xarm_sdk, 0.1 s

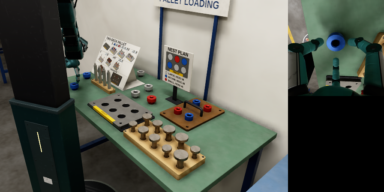R 427 248 890, 0 0 -100, 56 -83 0, 66, tips 0 -42 152, 36 20 152, -35 20 153. Base. Camera -803 -679 1511, 84 30 -45, 35 -94 1
arm.set_servo_cartesian([426.9, 248.5, 889.5, 179.9, 0.1, 34.3])
arm.set_gripper_position(381)
arm.move_thumb(0.0, -42.4, 152.2)
arm.move_index(35.5, 20.5, 152.1)
arm.move_middle(-35.4, 20.4, 152.6)
base.move(0.0, 0.0, 0.0)

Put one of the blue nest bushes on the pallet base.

arm.set_servo_cartesian([426.1, 248.9, 886.2, 179.7, -0.2, 34.2])
arm.set_gripper_position(383)
arm.move_thumb(0.0, -41.9, 152.2)
arm.move_index(36.0, 20.6, 152.7)
arm.move_middle(-35.6, 21.1, 152.6)
base.move(-0.1, 0.0, 0.0)
